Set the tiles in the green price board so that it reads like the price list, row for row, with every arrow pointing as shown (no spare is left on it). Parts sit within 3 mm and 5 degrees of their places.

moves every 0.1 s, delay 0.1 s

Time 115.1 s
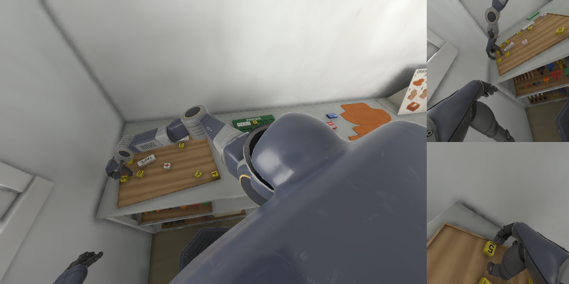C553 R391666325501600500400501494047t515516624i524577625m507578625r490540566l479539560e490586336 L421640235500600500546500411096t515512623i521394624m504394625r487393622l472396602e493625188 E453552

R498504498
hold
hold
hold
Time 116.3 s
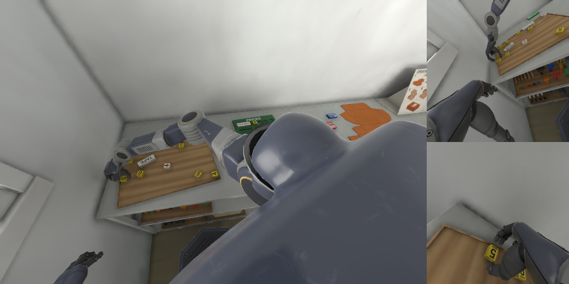C553 R389668325500600500400500492047t515516624i524577625m507578625r490540566l479539560e487589333 L421640235500600500546500411096t515512623i521394624m504394625r487393622l472396602e493625188 E453552

R501510499t500512500i500489500m500488500
R501509499t500511500i500489500m500489500
Rt500508498i499497499m500497499r500500499l500500499
Rt502520494i498492498m499492497r500500497l500500497
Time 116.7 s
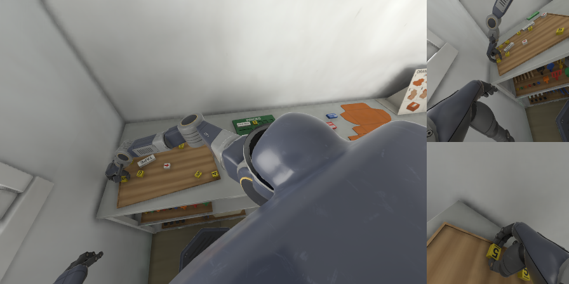C553 R389671324500600500400500492028t515525624i524568625m507568625r490540566l479539560e487591331 L421640235500600500546500411096t515512623i521394624m504394625r487393622l472396602e493625188 E453552

Rt503533487i498485495m499486494l501500497
R501497500t503533487i498482495m499484494r500500497
R501493500t503533487i498481494m499483493r500500497l501501498
R501486499t504532487l501500498
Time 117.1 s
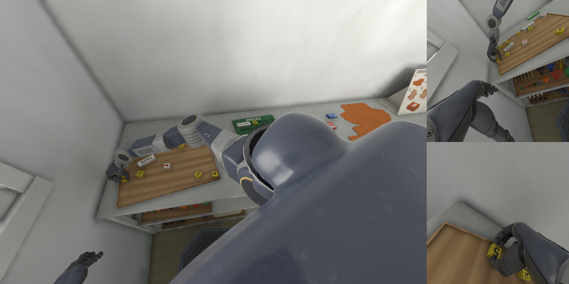C553 R389671324500600500400500492024t515529623i524568625m506568625r490540563l479539557e487591332 L421640235500600500546500411096t515512623i521394624m504394625r487393622l472396602e493625188 E453552

R503481501t503530488i498483495m500485494r500500497l500500498
R514479509500496500500t503526490i499487496m500487495r500500497l500500498e514488516
R527479519500491499500t502523492i499488497m500489496l500500498
R540483528500487500500t502520494i499490497m500491497r500501497l500501498
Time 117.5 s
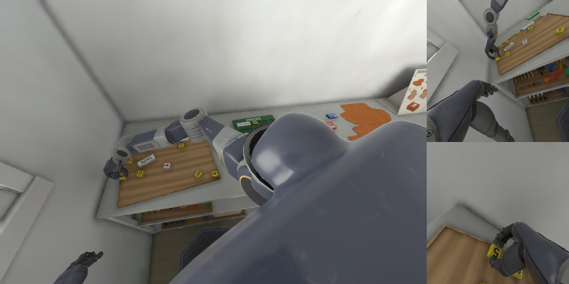C553 R391664326500600500401500490024t515528624i523567625m506567625r490540560l479540554e491587336 L421640235500600500546500411096t515512623i521394624m504394625r487393622l472396602e494625188 E453552

R548489534500484500500t502518495l500501498
R551494536500483500500t501516496i499491498m500492498e543509513
R551497536499483500500t501515496i499492498r499501499l500501499e537507509
R550500536499482499500m499493498l500501499e533507504
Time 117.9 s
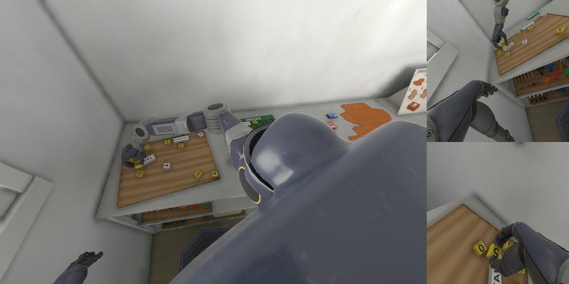C553 R410659340500600501405500469025t515527624i524567625m507567625r491541557l479541552e509588344 L421640235500600500546500411096t515512623i521394624m504394625r487393622l472396602e493625188 E453552

R550503536500482499500t502515496i499493498r499501499e526507502
R550506535500483500500m499493497r500502499e520504502
R548508533499484500500t502516496i499492498
R538511527500487499500
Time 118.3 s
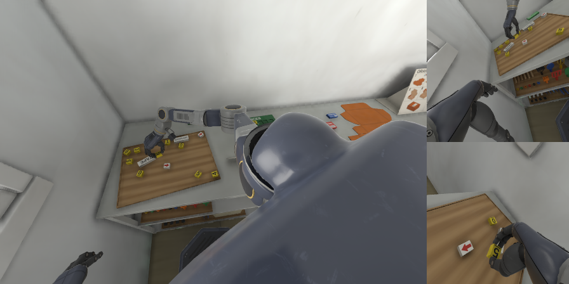C553 R432660356500600500416500445025t515527624i524567625m506567625r490542556l478542551e522591346 L421640235500600500546500411096t515512623i521394624m504394625r487393622l472396602e493625188 E453552

R527515518500491499500t501518495i499491498m500492497
R513517509
R504517502
R500513499501499500500
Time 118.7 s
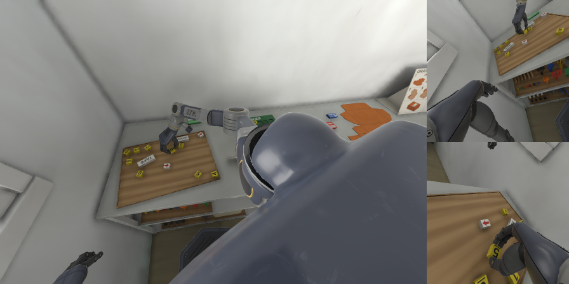C553 R444666365500600499425500434025t515527624i524567625m506567625r490543556l478542551e522593344 L421640235500600500546500411096t515512623i521394624m504394625r487393622l472396602e493625188 E453552

R500509499
R500505499
R500503499t502516495m499493497
hold
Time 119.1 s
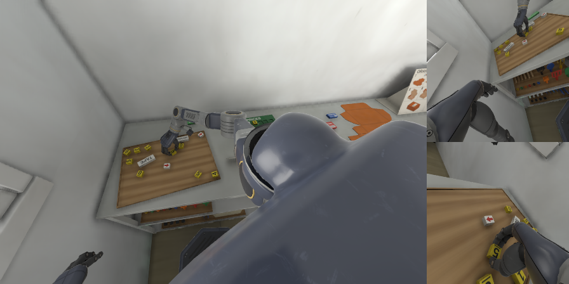C553 R444671365500600500425500433025t515527624i524567625m506567625r490543556l478542551e520595343 L421640235500600500546500411096t515512623i521394624m504394625r487393622l472396602e493625188 E453552

hold
Rt502518494m500492497
Rt502521494i499490497m500491497
Rt501516496i499492498m500493498
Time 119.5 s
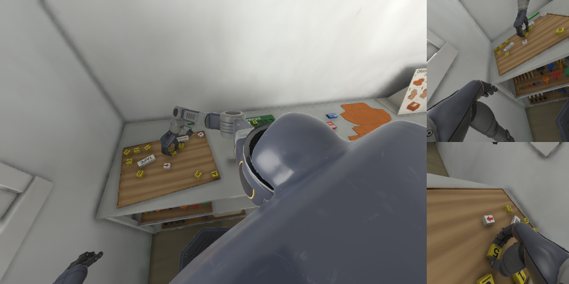C553 R444671365500600500425500434025t515527624i524567625m506567624r490543556l478542551e520595343 L421640235500600500546500411096t515512623i521394624m504394625r487393622l472396602e493625188 E453552

Rt500505499i500497499m500498499
R501499498t500499500i500501500m500501500
Rt500498500i500502500m500502500
R500498499t500497500i500504500m500503500
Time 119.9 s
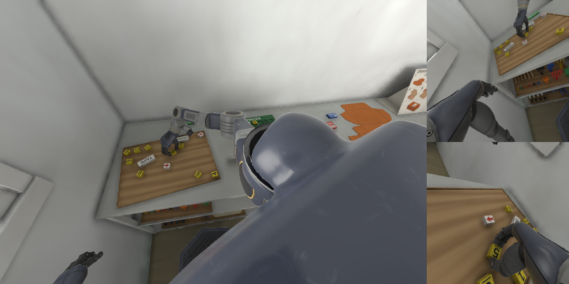C553 R444671365500600500425500433028t515525624i524568625m506568625r490543556l478542551e520595343 L421640235500600500546500411096t515512623i521394624m504394625r487393622l472396602e493625188 E453552

R500497500t500496500i500504500m499504500
R500494499t500492500i500508500m500508500r500498504l501498502
R497484498500501500500i500507500l501497503e504491505
R491474496501503500500r500498507l500499504
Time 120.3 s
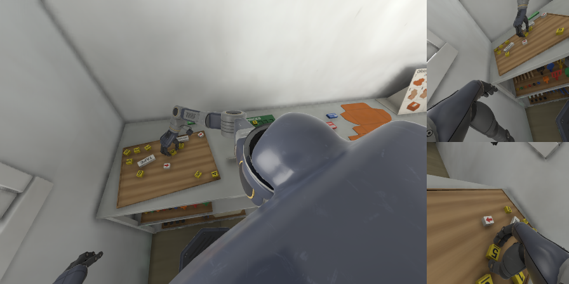C553 R444669365500600500425500434040t515519624i524574625m506575625r490542558l479541552e521595343 L421640235500600500546500411096t515512623i521394624m504394625r487393622l472396602e493625188 E453552

R473473491502508501500r500500504l500499503
R455479486503513503500r500500502
R444488483504516503500r500500502l500500502e476494499
R440495482504517503500l500500502e468493496
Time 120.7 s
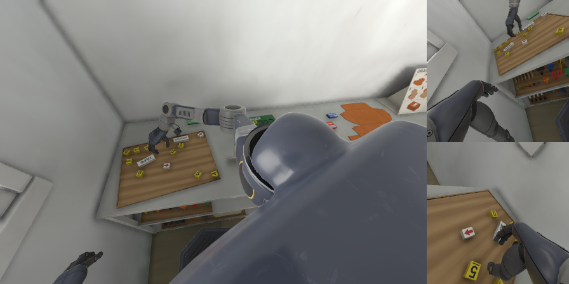C553 R430659361498600504416500445046t515516624i524578625m506577625r490541562l478539556e520591345 L421640235500600500546500411096t515512623i521394624m504394625r487393622l472396602e493625188 E453552

R440500481505517503500r500500502e462494493
R441504482505517503500r500500502l501500502
R442508483505516502500
R445511483505515502500l501500502
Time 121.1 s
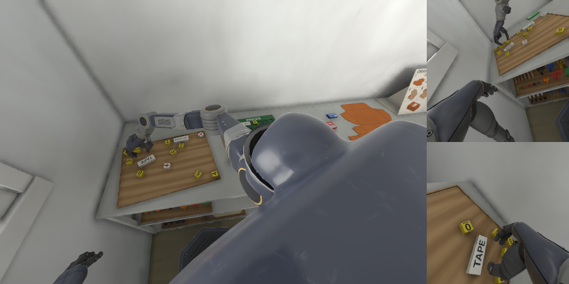C553 R404660354497599510405500468046t515516624i524578625m506577625r490541565l479539558e504588342 L421640235500600500546500411096t515512623i521394624m504394625r487393622l472396602e493625188 E453552

R458514487505512502500r500499501l500500501
R473516491504508501500
R488512496502504501500
R497506499
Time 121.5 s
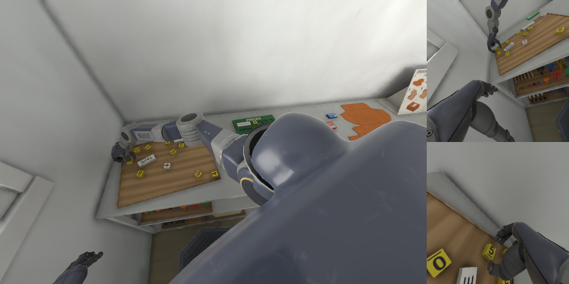C553 R388666349498599516402501482046t515516624i524578625m506577625r490540566l479539559e486589332 L421640235500600500546500411096t515512623i521394624m504394625r487393622l472396602e494625188 E453552

hold
hold
hold
R502507499t500504500i500496500m500497500
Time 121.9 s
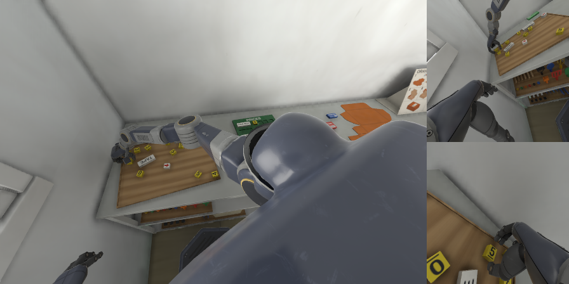C553 R387667349497599517401500483046t515516624i524578625m506577625r490540566l479539559e484590329 L421640235500600500546500411096t515512623i521394624m504394625r487393622l472396602e493625188 E453552

R503512499501501499500t500512500i500488500m500489500
R502510499
R501503500500500500500t501504500i499499500m500499500r500500499
Rt502515496i499494498m500494498r500500498l500500498
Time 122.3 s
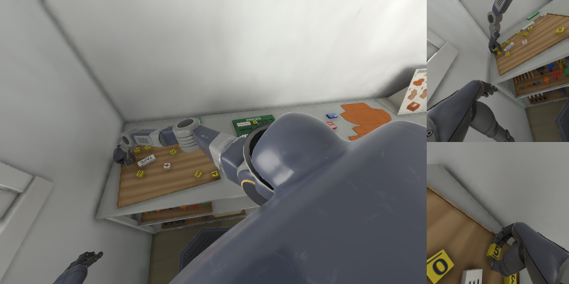C553 R387671349498598517401501484028t515525624i524568625m506568625r490540566l479539559e483592327 L421640235500600500546500411096t515512623i521394624m504394625r487393622l472396602e493625188 E453552

Rt503528490i498487496m500488495r500500497l501500497
R501496499t504535485i498481494m499482493r500500497
R501492499t503532486r500500497l501501497
R501486500t503532486i498481494m499483493r500500497e503490508
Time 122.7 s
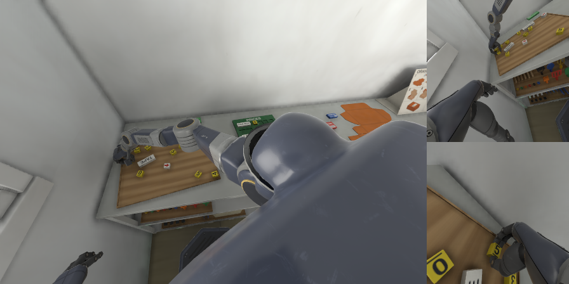C553 R387670349498599517401500483024t516529623i523568625m506568624r490540563l479539557e483592327 L421640235500600500546500411096t515512623i521394624m504394625r487393622l472396602e493625188 E453552

R504482500t503531487i498482495r500500497l500500498
R518481503500504500500t503529488i498483495m500484494r500500497l500500498
R535484506500507500500t502526490i498485496m500486495l500500498
R551488509500510500500t502523492i499487496m500488496r500501497l500501498e549478536
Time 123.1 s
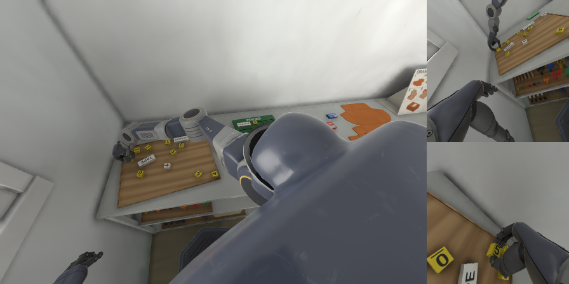C553 R393664351498598518401501487024t515529623i523568625m506568624r490540559l479540554e489587335 L421640235500600500546500411096t515512623i521394624m504394625r487393622l472396602e494625188 E453552

R559492509500512500500t502520494i499488497m499489497l500501498e552476531
R562494509499513500500t501518495i499489498m499490497e553481524
R561495509499513500500t501516495i499490498m499491497r499501499l500501499
R560496509499513500500t501516495i499492498m500493497
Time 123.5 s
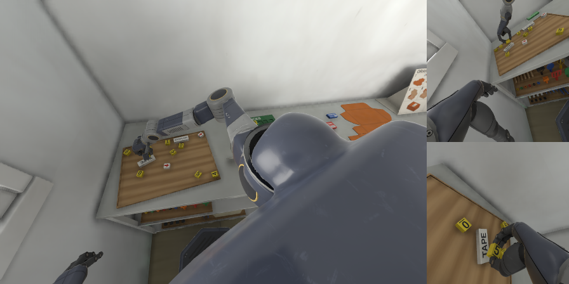C553 R417660355501598518400500505025t515528624i524567625m506568625r490541557l479541552e511578348 L421640235500600500546500411096t515512623i521394624m504394625r487393622l472396602e493625188 E453552

R560497509499512499500t501514496i499493498r500501499
R560497510500512499500t501515496r500502499e556503498
R560497511500513500500t502518495i499491497m499491497e554501494
R560498510500513500500t502520494i499490497
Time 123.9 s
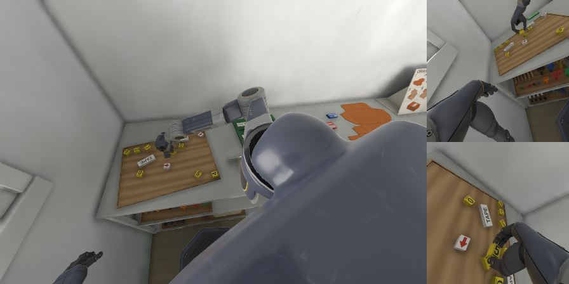C553 R444659360504598517403500523025t515528624i524567625m507568625r490542556l478542551e536578350 L421640235500600500546500411096t515512623i521394624m504394625r487393622l472396602e493625188 E453552

R560498511500512499500t502521493
R559498511500512499500t502523493i499488497m500489496
R560499511500513499500
R560499510500513500500e545493475
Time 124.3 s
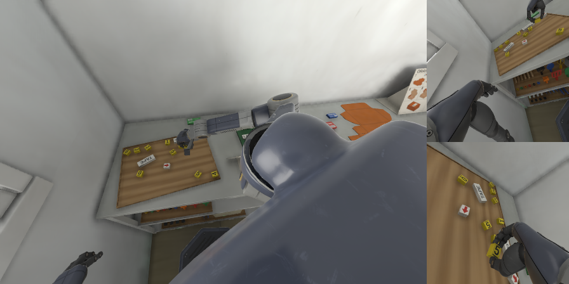C553 R470658365507598516409500541025t515528624i524567625m506568625r490543556l478542551e560578343 L421640235500600500546500411096t515512623i521394624m504394625r487393622l472396602e493625188 E453552

R560499510500512500500e542489473
R560499511500512499500t502521493i498489497
R560500510499512499500t502520494m499490497
R560500511500513500500t502519494i498490497
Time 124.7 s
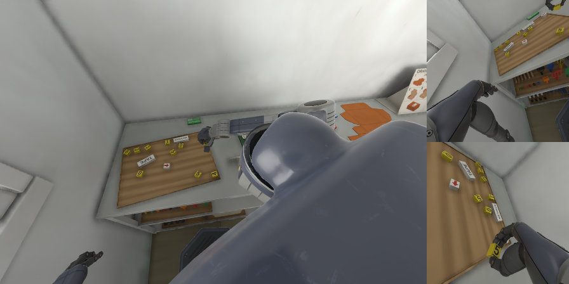C553 R497659370510598514418500558025t515528624i524567625m507568625r490543556l478542551e580575331 L420640235500600500546500411096t515512623i521394624m504394625r487393622l472396602e492625188 E453552

R560499511500513500500
R560500510500512499500m500491497
R560500511500512499500t502518495
R560501511500513500500e514478480
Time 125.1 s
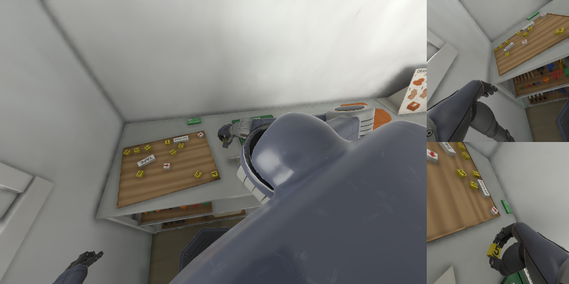C553 R523659375513598512431500572025t515528624i523567625m506567625r490543556l478542551e592569317 L420640236500600500546500411096t515512623i521394624m504394625r487393622l472396602e492625188 E453552

R560500511500513500500e507470489
R560501511500513499500e502466497
R559501511500512499500e498470501
R559501511500512500500i499491498e498477500
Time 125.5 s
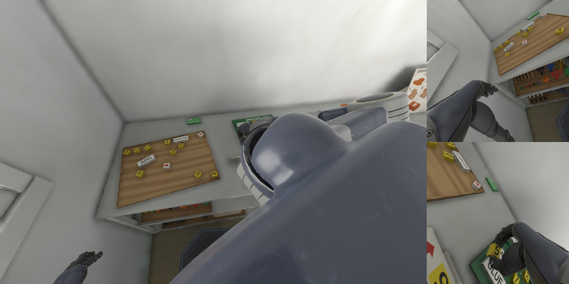C553 R550660380515598509446501584025t515527624i523567625m506567625r490543556l478542551e596557312 L420640236500600500546500411096t515512623i521394624m504394625r487393622l472396602e492625188 E453552

R560501511500513500500e497484502
R560503510500513499500e496489505
R557503510501512499500
R542502508501508500500
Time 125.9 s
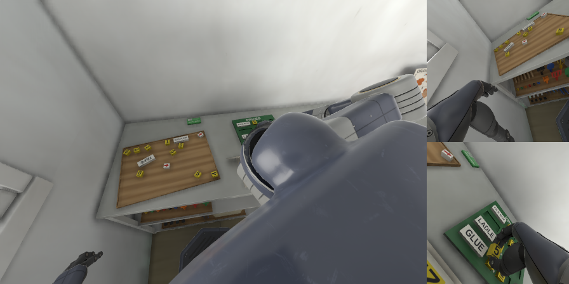C553 R576661385517598506463501593025t515528624i523567625m506567625r490543556l478542551e594549312 L420640235500600500546500411096t515512623i521394624m504394625r487393622l472396602e492625188 E453552

R527501504500505500500e499502502
R519501503500504499500t501517495m499492497e502506498
R520501503500505500500i500491498e503507497
R519501503500505500500e502506498
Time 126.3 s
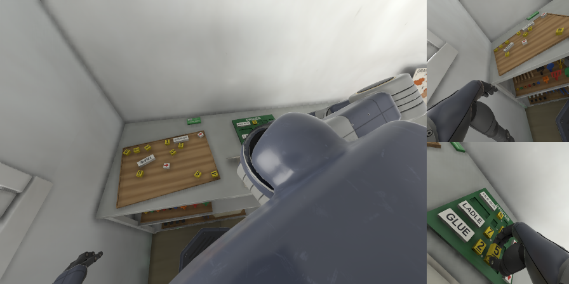C553 R588662387517598505471501596025t515527624i523567625m506567625r490543556l478542551e594550313 L420640235500600500546500411096t515512623i521394624m504394625r487393622l472396602e492625188 E453552

R519502502500504500500e502508499
R523505503500505500500
R526508505500506500500
R518509503
